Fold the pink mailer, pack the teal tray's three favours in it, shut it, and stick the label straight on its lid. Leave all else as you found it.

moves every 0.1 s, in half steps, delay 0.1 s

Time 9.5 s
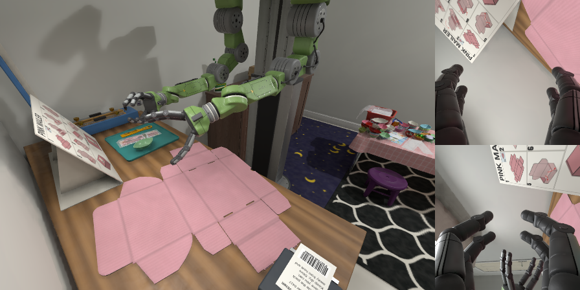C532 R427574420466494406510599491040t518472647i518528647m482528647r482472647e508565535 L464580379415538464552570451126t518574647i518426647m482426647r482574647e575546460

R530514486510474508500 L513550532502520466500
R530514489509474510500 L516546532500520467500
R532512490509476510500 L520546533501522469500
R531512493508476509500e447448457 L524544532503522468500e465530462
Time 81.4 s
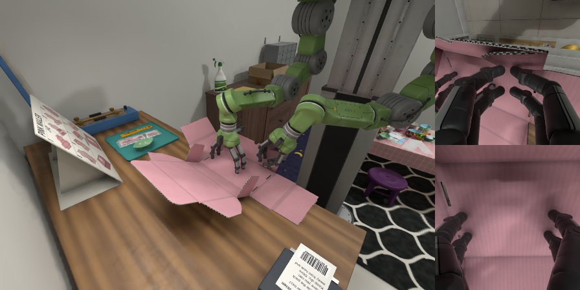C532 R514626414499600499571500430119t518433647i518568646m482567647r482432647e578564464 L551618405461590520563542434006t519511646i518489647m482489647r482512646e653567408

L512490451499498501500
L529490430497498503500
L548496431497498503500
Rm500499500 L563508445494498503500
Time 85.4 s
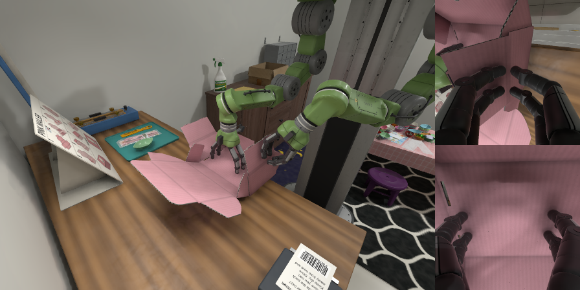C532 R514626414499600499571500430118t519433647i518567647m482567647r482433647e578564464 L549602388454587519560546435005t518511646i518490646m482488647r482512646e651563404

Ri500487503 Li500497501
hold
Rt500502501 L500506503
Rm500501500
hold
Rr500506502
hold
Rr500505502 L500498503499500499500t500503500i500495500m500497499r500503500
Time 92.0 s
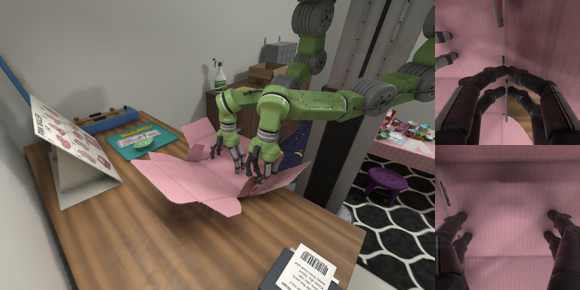C532 R514626414500600500571500430118t518433647i518567647m482567647r482433647e578564464 L538613375493600498568503426000t518506646i518493646m482491646r482506647e619552398

L497508530490480492500
Rt500500499 L496510534489476491500
Ri500494501 L496512531492474491500t500498499
L496516528495472494500
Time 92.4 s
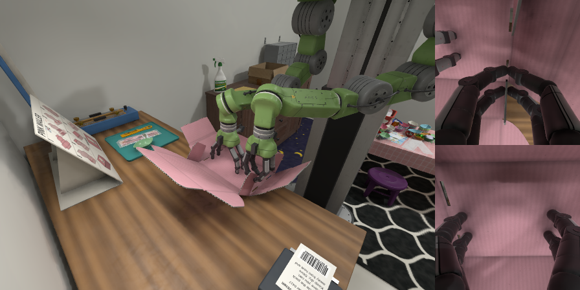C532 R514626414500600499571500430118t518432647i518567647m482567647r482433647e578564464 L537614379498600492576496435000t518506646i518493646m482491646r482506646e617550401

L497518527497472497500i500504498e463490498
Rt500500501i500494502 L499518525500472500500i500504498e469494496
L499520523501470501500e472494493
L499524520501472504500
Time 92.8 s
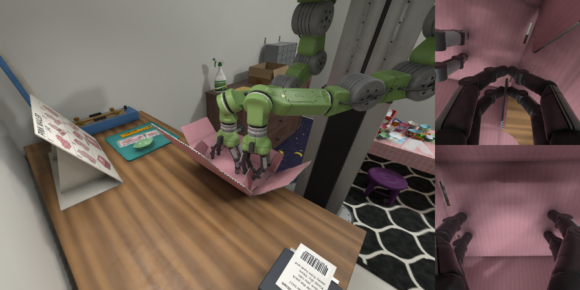C532 R514626414499600499571500430119t518432646i518567646m482567646r482433647e579564464 L536617385502599489589493455000t518506646i518494646m482491646r482506646e614549404

Ri500495503r500501500 L502528520502476509500
Rt501501500r500500499 L505532517504480513500
Rm500500501 L508534515504484516500
Rt501500500r500499500 L508526509502492511500
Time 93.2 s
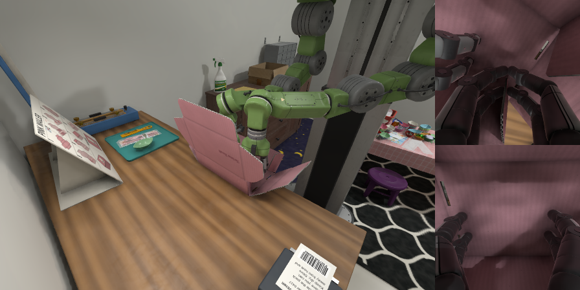C532 R514626414499600499571500430119t518433647i518567647m482567646r482433647e578564464 L536621388498600491595499469000t518506646i518494646m482491646r482506646e616552405

Rm500499500
Rm500500499 L501504501501500501500t500492496i500512495m500512495r500488495
Lt500480489i500528483m500528484r500472483
L501506501t500471480i500540468m500541470r500460469
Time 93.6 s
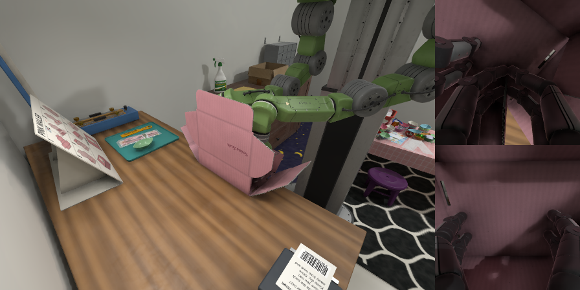C532 R514626414500600499572500430119t518433646i518567647m482567647r482433646e578564464 L537624389493599492596504473000t518506646i518494646m482491646r482506646e620555406

L501510501t500470479i500541466m500541468r500459467
Rm500500501r500500501 L501514501i500541467m500541469r500460468
L504518502
Ri500495501 L504520502
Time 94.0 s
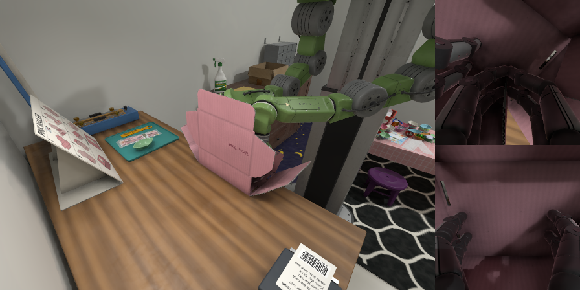C532 R514626414500600499572500430119t518433646i518567647m482568646r482433646e578564464 L536625389493599492596505473000t518504645i518495645m482492645r482504645e620555406

L506524500m500540470
L506524500t500477485i500535475m500534477r500467477
L506524500t500483490i500527483m500526485r500474485
R508536509 Lt500490494i500518490m500517492r500483491
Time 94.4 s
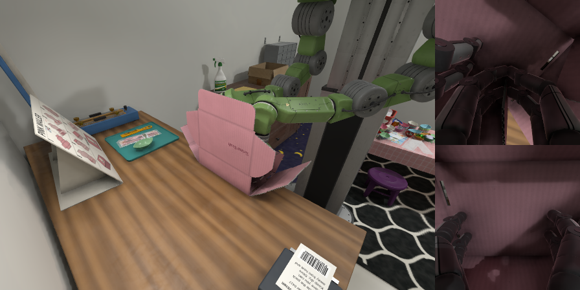C532 R514626414499600499572500430119t519432646i518567646m482568647r482432647e578564464 L536625390492599491596505473000t518504645i518495646m482492645r482504645e620556406

Lt500497497i500508496m500508497r500492497
Rm500500499 Lt500486491i500522486m500523488r500479488
R499502501500500500500t500503500i500494501m500498499r500502500 L508524500t501474483i500536472m500537475r500465474
R500500506501502499500t500509500i500490500m500492500r500508500 L508526500t501471481i500540468m500541471r500461470
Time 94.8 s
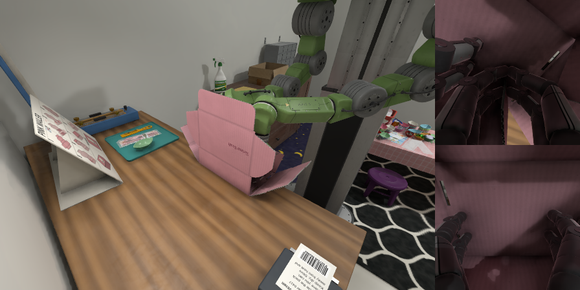C532 R514626414500600499572500430117t519433647i518566647m482567646r482432647e578564464 L536626389492599491596505473000t518505644i518496645m482491644r482504644e620556406

R499496511t500512500i500488500m500487500r500511500 L508526500
R501478513t500510500i500489500m500487501r500511500 Lt500471481r500462471
R498458510t500506500i500488500m500488500r500511500
R497446508499502499500t500504500i500488500m500488500r500511500
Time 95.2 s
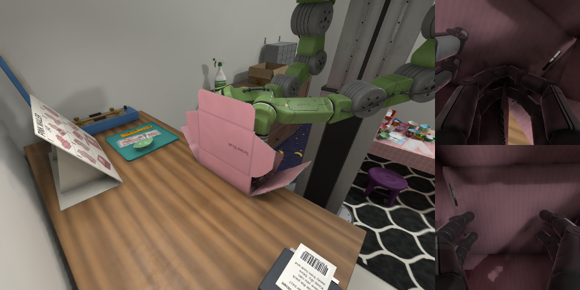C532 R513622416500600500571500430093t519445647i518553647m482554647r482444647e578564465 L535626390492599492596505473000t518504644i518495645m482492644r482504643e620556406

R498442510497502497500t500505500i500488500m500489500r500511500 Li500540469
R497440511494502497500t500507500i500488500m500488500r500511500 Li500541469
R498442513t500508500i500488500m500488500r500512500
R495450518496500498500t500509500i500488500m500488500r500512500
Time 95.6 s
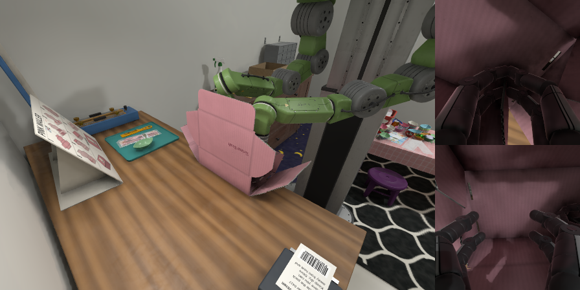C532 R512609418501600496570497429071t519452647i518539647m482541647r482457647e578558465 L535626390492599492596505473000t518504644i518495645m482492644r482504643e620556406

R489458521t500509500i500495500m500495500r500512500 Lt500471481
R482474530497500500500t500509500i500495500m500495500r500505500
R476488539497502500500t500512500i500498500m500496500r500505500
R471498543497502503500t500507499i500488498m500488498r500511498
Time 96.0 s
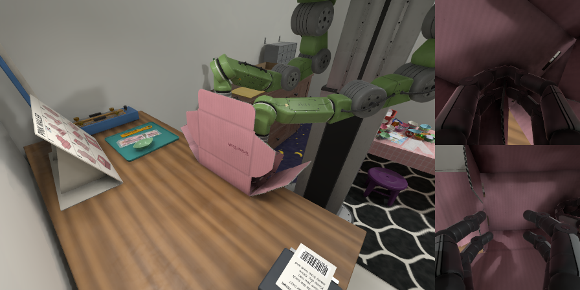C532 R509601423501600494570495429052t519463647i518531647m482532647r482468647e577554467 L535626390492599492596505473000t518504644i518495645m482492644r482504643e620556406

R470498544497500503500t500520495i500470489m500468489r500532489
R468498545497500503500t500503500i500501500m500501500r500499500
R471500543498500504500
R485502528m500517505r500483505
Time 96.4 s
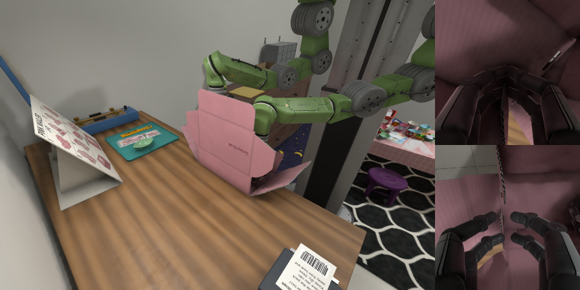C532 R502599432499600491570494429025t519476645i518517644m482517644r482483644e575554469 L535626390492599492596505473000t518504644i518495645m482492644r482504643e620556406

Rt500497501
R501502501500500500500
R503504500
R503508500t500501500r500501500
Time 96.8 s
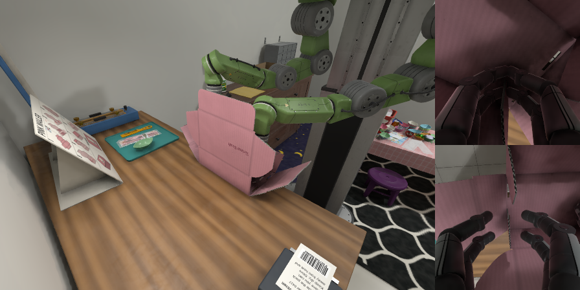C532 R500599434498600491570495429041t519471647i518528646m482529647r482471647e575555470 L535626390492599492596505473000t518504644i518495645m482492644r482504643e620556406

R504526496501500499500
R503546492503498497500m500499500
R503556492503498497500t500504499i500494499m500494499r500506499
R503556494504498496500t500502500i500498500m500498500r500503500
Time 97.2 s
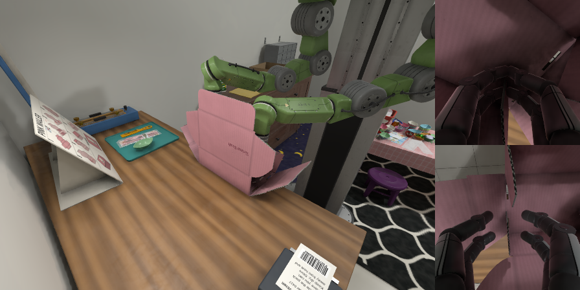C532 R501606433500600492570495429041t519472647i518529646m482528647r482472647e574556470 L535626390492599492596505473000t518504644i518495645m482492644r482504643e620556406

R503550497506498495500t500503499i500497499m500497499r500504499
R506542500506500495500t500507498i500490497m500490497r500510497
R506526500t500502500i500498500m500497500r500503500
R503510500t500498501i500502501m500502501r500497501
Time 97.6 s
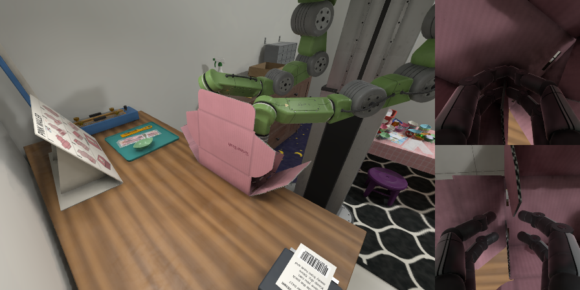C532 R501615433504600496571495429027t519478645i518521645m482521645r482480645e572559468 L535626390492599492596505473000t518504644i518496645m482492644r482504643e620556406

R504504502500500500500i500505502
Rt500501501i500499501m500499501r500501501
Rt500504500i500496500m500496500r500504500
Rt500505500i500496500
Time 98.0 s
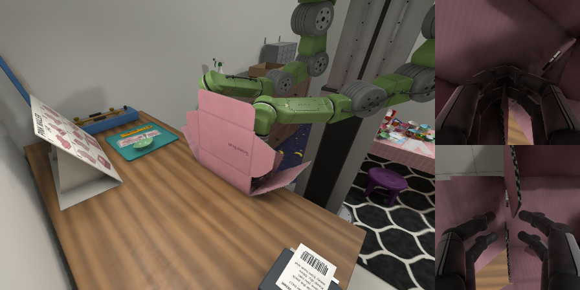C532 R501616433504600496571495429031t519476647i518523646m482523647r482477647e572560468 L535626390492599492596505473000t518504644i518495645m482492644r482504643e620556406

Rt500503499i500497499m500497499r500504499
Rt500507498i500490497m500490497r500510497
Rt500501500i500499500m500499500r500502500
Rt500504499i500494499m500494499r500506499
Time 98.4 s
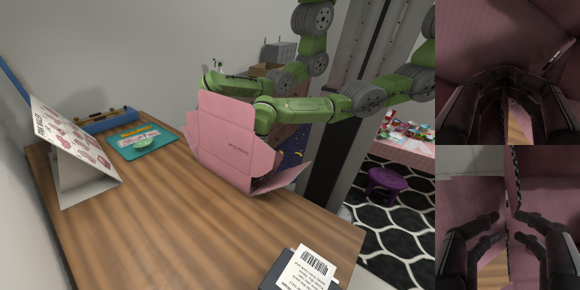C532 R501616433504600496571495429017t519483645i518516645m482515645r482486645e572560468 L535626390492599492596505473000t518504644i518495645m482492644r482504643e620556406

Rt500499501i500502502m500502502r500498502
R503504500t500503501i500498501m500498501r500501501
hold
Rt500504499i500494498m500494498r500507498
R503502500t500501500i500499500m500499500r500501500
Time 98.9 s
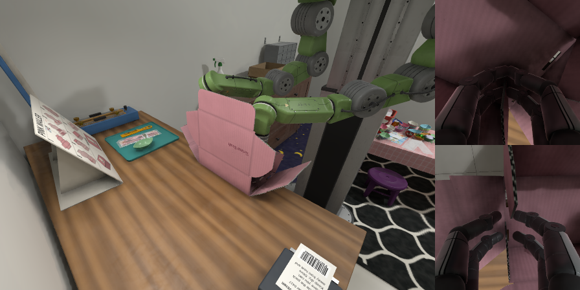C532 R501616433504600496571495429015t519485647i518515646m482515646r482485646e572560468 L535626390492599492596505473000t518504644i518495645m482492644r482504643e620556406

Rt500503499i500496499m500496499r500504499
Rt500507498i500491497m500491497r500509497
Rt500509497i500489496m500488496r500511496
Rt500511495i500485493m500485493r500516492
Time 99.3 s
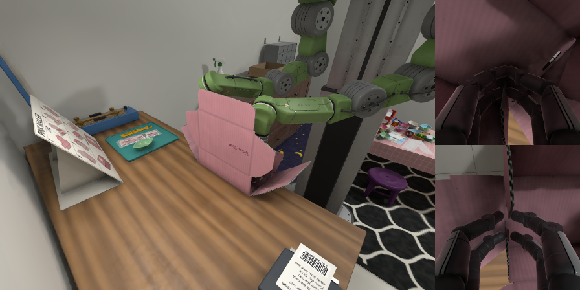C532 R501616433504600496571495429006t519489645i518511645m482510645r482489646e572560468 L535626390492599492596505473000t518504644i518495645m482492644r482504643e620556406

R504502499t500509495i500487493m500487493r500517491
R504502499501500501500i500487494m500488494
Rt500508496
R504502499
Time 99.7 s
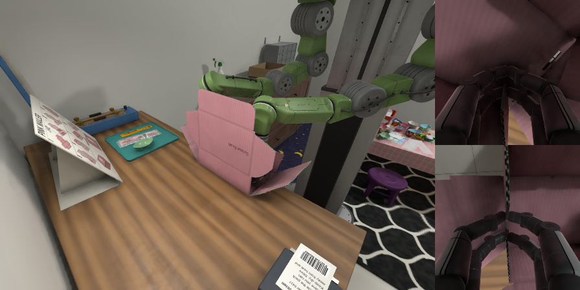C532 R501616433503600497571495429000t519492644i518507643m482505643r482491645e573560468 L535626390492599492596505473000t518504644i518496645m482492644r482504643e620556406

R506502497i500488494
R506502497501500501500
hold
hold
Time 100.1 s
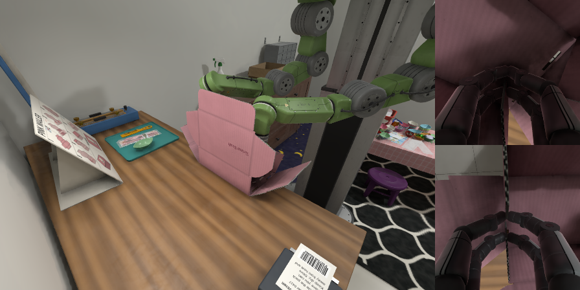C532 R501616432503600497570496429000t519492644i518506643m482505643r482491645e573560468 L535626390492599492596505473000t518504644i518496645m482492644r482504643e620556406

R502508496499498501500i500489495m500490496r500515493 Lt500473483i500538472m500538475r500464475
R499516490497498503500t500507497i500490495m500492496r500514493 Lt500478488i500532479m500531482r500470482
R498522489496500504500t500506498i500491496m500493497r500513495 Lt500481491i500527484m500527486r500475486
R496528487494500503500t500505498i500492496m500494497r500512495 Lt500484493i500524487m500523489r500478489
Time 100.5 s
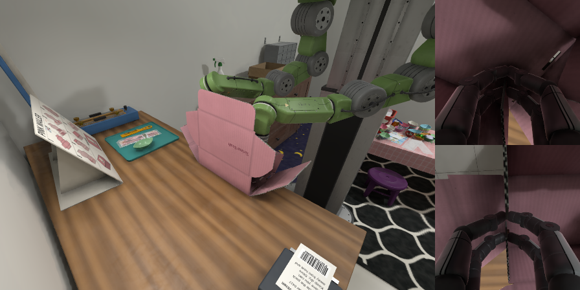C532 R500616432501600496571497429000t518492644i518506643m482505643r482491644e573561468 L535625389492599492596505473000t518504645i518495645m482492644r482504644e619556405

R498532489i500493497m500494498r500511496 Lt500486494i500522489m500521491r500481491
R499534490499498501500m500495498 Lt500487494i500520490m500519492r500482492
R500534492499500501500t500505498 Lt500488495i500519491m500517493r500484493
R502534493497500500500i500493497r500510496 Lt500489495i500518491
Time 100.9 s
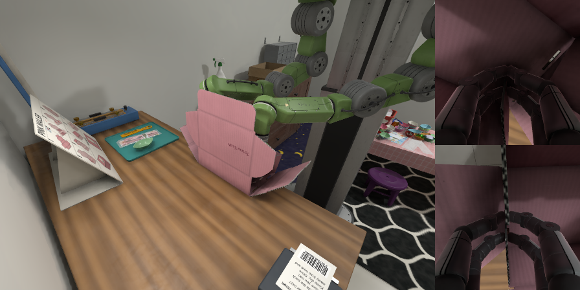C532 R499620430499600494571497430000t518492644i518507643m482505643r482491644e573562468 L535625389492599492596505473000t518504645i518495646m482491645r482504644e619556405

R503534494497500500500 Li500517492m500516494r500485494
R504532496497498503500 Lt500490495m500515494r500486494
R506526497494498505500 L511522501i500516492
R508518500488500508500 L511516501t500490496
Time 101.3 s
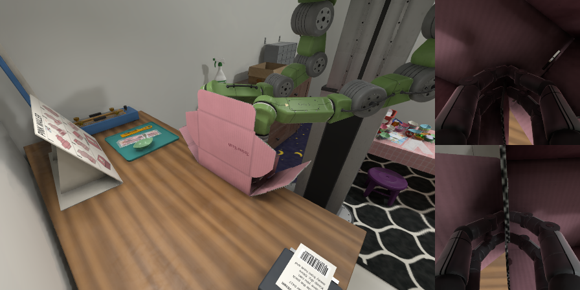C532 R498624429497600492571497430000t518492644i518507643m482505643r482491644e573564468 L535625389492599492596505473000t518504646i518494646m482491645r482505645e619556405

R510514502487500509500 L511510501m500514494r500487494
R510510502488500511500 L510506502
R508510500493500507500 L510506502i500516492
hold
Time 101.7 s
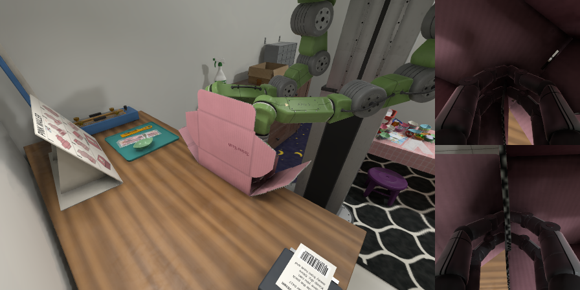C532 R498625429489598484571497430000t519493644i518507644m482505643r482491644e579567471 L536625389493599492596505473000t518505646i518494646m482491645r482505645e620556406

hold
Lt500490495
Rt500505498i500490496m500493497r500513495
R507516502t500507496i500487493m500490495r500516493
R507520502t500508496i500486493m500489495
R507526502t500507497
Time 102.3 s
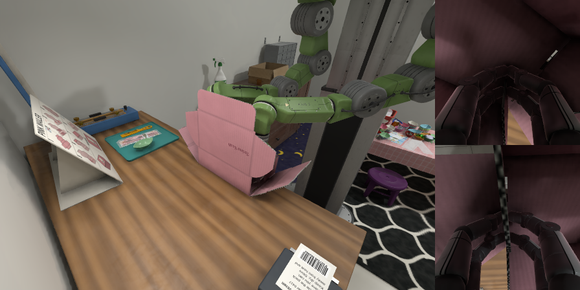C532 R498625428488598483571497430000t519493644i518507644m482506643r482492644e580568472 L536625389493599492596504473000t518505646i518494646m482491645r482505645e620556406

R507530502
R507536502i500487494m500488494
R507538502
R507538502 Lm500514494r500487494
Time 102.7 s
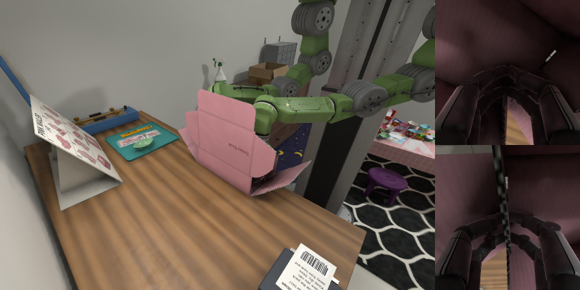C532 R498625428487598483571497430000t519494643i518508643m482506643r482492644e580568472 L537625389493599492596505473000t518505646i518494646m482491645r482505645e620555406

R500502500500500500500 L500502500500500500500
hold
hold
R506506503
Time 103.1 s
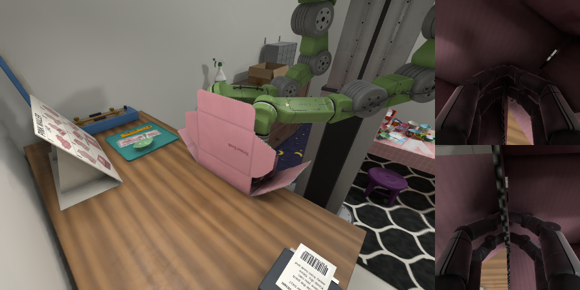C532 R497625428487598483571498430000t518494643i518507643m482506643r482492644e580568471 L536625389493599492596505473000t518505646i518494646m482491645r482505645e620556406

hold
Lt500493496i500513494m500512495r500489495
L506504503t500499499i500504498m500504499r500497499
hold
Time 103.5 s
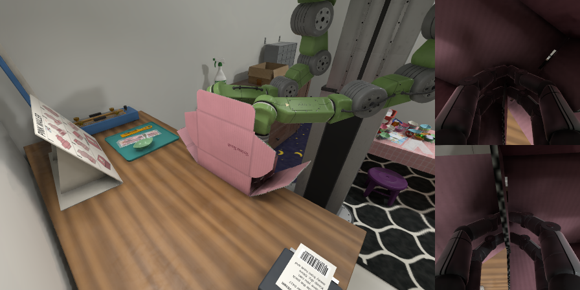C532 R497625428487598483571497430000t518493644i518507643m482506643r482492644e580568472 L536625389493599492596505473000t518506646i518494646m482491646r482505645e620556406

R506510503 Li500503498r500496499
R506516503
R506522503
R506528503 Lt500495498i500508497m500508497r500492497
R506532503 L504504502t500491496i500514494m500513494r500487494
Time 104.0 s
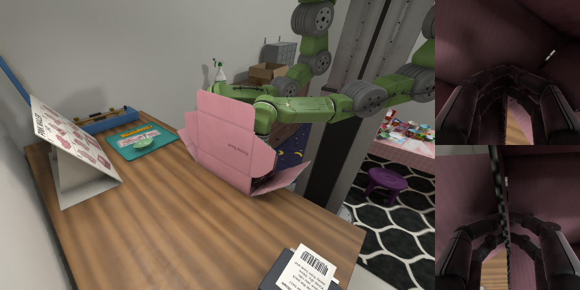C532 R497625428486597482571498430000t518494643i518508643m482506643r482493644e580568472 L536625389493599492596505473000t518506646i518493646m482490646r482506646e620556406

R507538505 Lt500490495i500515493m500515493r500486493
hold
R507538505 Lm500514494r500487494
Li500515493
Lt500490496
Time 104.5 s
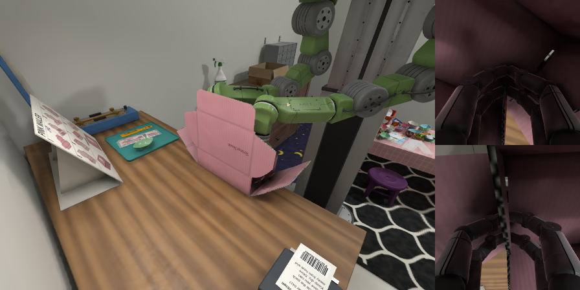C532 R497625428485597483571498430000t518495642i518508643m482506643r482493643e579568471 L537625389493599492596505473000t518505646i518494646m482491646r482505645e620556406

R507538505
R507540505 Lt500492496i500512494m500512495r500490495
R507544505 Lt500499499i500504498m500505498r500498499
L500502503t500505500i500496500m500499500r500505501
Lt500506500i500494500m500497501r500507501
Lm500497501r500506501
Li500497501m500498501
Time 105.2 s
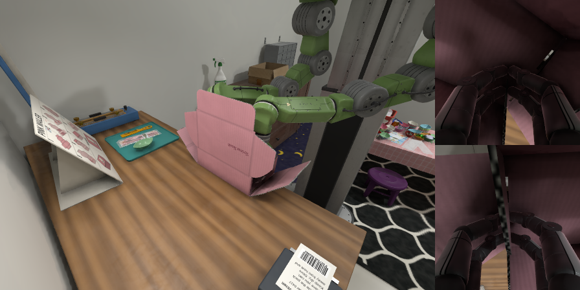C532 R497625428485597483571498430000t518495642i518508643m482507643r482493643e579568471 L537625389493599492596505473001t518509646i518492646m482490646r482509646e620556405

Lt500505500i500495500m500495500r500505500
hold
Li500496500
L501502501t500503501
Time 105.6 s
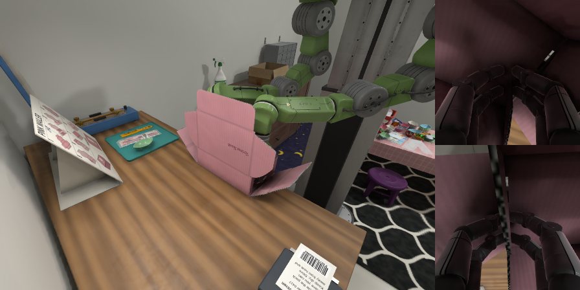C532 R497625428485597483571498430000t519495642i518508643m482507643r482493643e579568471 L537625389493599492596505473012t518514646i518486646m482486647r482515647e620555405

Lt500506501i500495501m500496500r500505500
L501500501t500504501i500498500m500499500r500503500
L506490497500512497500t500510500i500494500m500494500r500508500
L516476494500526494500t500505500i500499500m500499500r500503500
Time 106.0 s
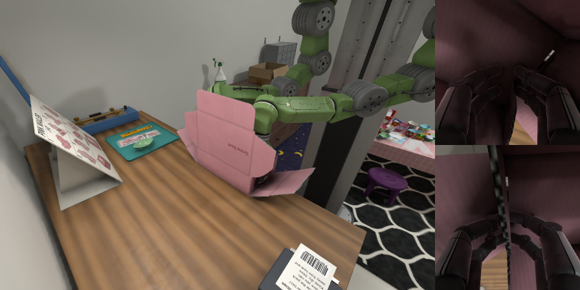C532 R497625428485597483571498430000t519495642i518508643m482507643r482493643e579568471 L537625389493599492596505473019t518518647i518482647m482482647r482519647e620555406

L522466491502534493500t501511500i500494500m500494500r500507500
L522464491502536493500t501506500i500498500m500498500r500501500
L520458492503534494500t500510499i500492500m500492500r500505500
L517448495503530497500t500501500i500496500m500496500r500501500
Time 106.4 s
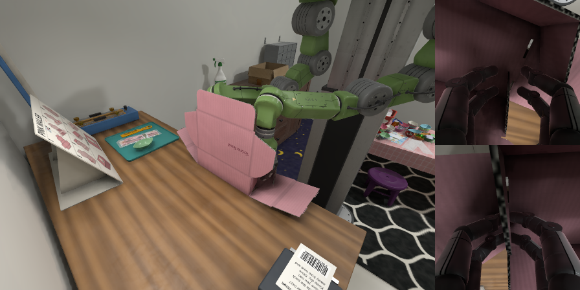C532 R497625428485597483571498430000t519495642i518508643m482507643r482493643e579568471 L540618387495600494588502453033t519527647i518478647m482478647r482525647e622554405

L514440495504528499500t500504500i500492500m500492500r500507500
L514438495504526499500t500499500i500496500m500496500r500504500
L522440488504520502500t500505500i500492500m500491500r500508500
L531442477507514505500t500510500i500488500m500488500r500512500
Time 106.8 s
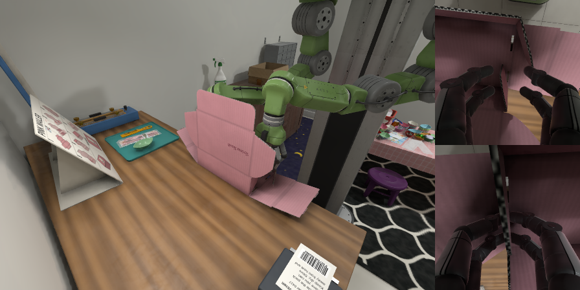C532 R497625428485597483571498430000t519495642i518508643m482507643r482493643e579568471 L544605386494600497576503435044t519531647i518471647m482471647r482529647e626551403

L538444465510506508500
L545444454509502510500
L547448451511500512500
L547452451511498512500
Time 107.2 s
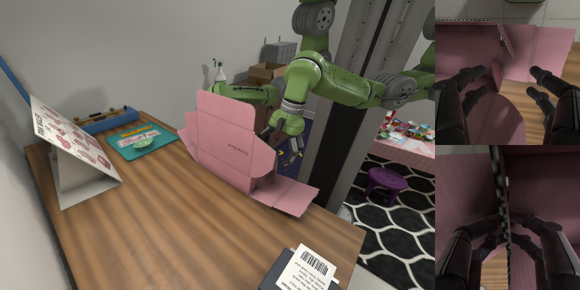C532 R497625428485597483571498430000t519495642i518508643m482507643r482493643e579568471 L552591379487599504571512431064t519541647i518460647m482460647r482540647e634548400

L546478455508498509500
L541512459
L528526474
R507544505 L510516491501500499500
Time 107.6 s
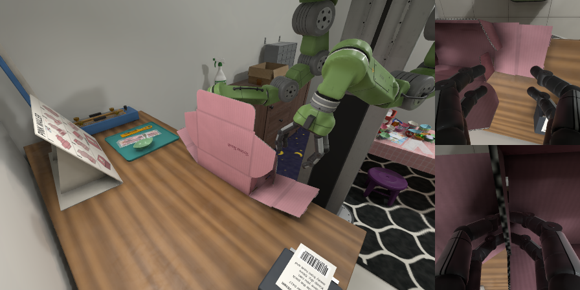C532 R497625428485597483571498430000t519495642i518508643m482507643r482493643e579568471 L562586368480598509570521432066t519541647i518459647m482459647r482541647e642548398

hold
hold
hold
R508544506497500500500
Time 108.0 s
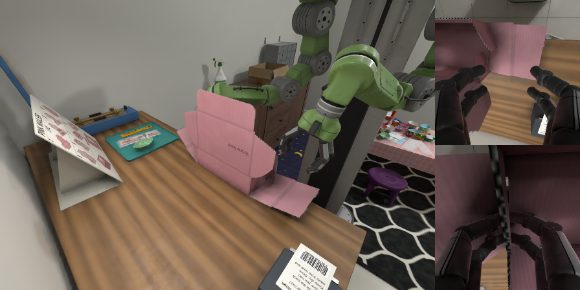C532 R497625428485597483571498430000t519495642i518508643m482507643r482493643e579568471 L563587367480598510570521432066t519541647i518459647m482459647r482541647e643548397

R508544506494500503500
R508544506490500504500 L498504504
R508544506488500505500
R508544506491500505500
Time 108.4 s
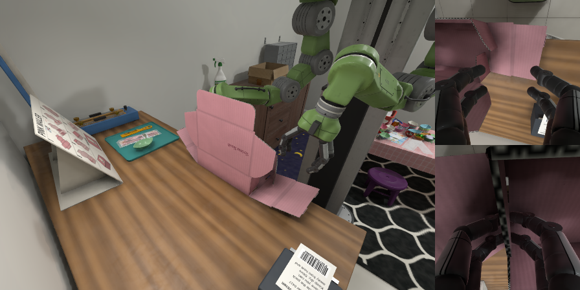C532 R497625428482596479571498430000t519495641i518508642m482507643r482493644e581569472 L563587367481598510570521432066t519541647i518459647m482459647r482541647e643548397

R510546505
hold
hold
L476500509487500504500
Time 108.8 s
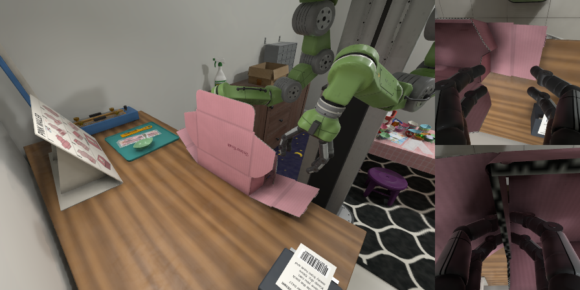C532 R497625428479595477571499430000t519495641i518509642m482507643r482493644e583570473 L563587367481598510570521432066t519541647i518459647m482459647r482541647e643548397

L450498513476498509500
L440496517470498511500
L441496516471498513500
L446496509475498512500
